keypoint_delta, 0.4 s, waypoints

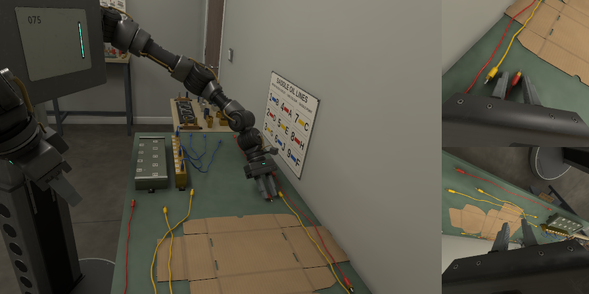R -233 307 399, 26 91 32, -78 0 63, 26. L 222 580 829, 37 71 -61, -86 0 -52, 30. Base. Camera 1496, 4 44 90, 100 -9 0

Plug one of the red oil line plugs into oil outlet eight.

R500500500500500501500500500 L500500500526500515475500485 B500500500
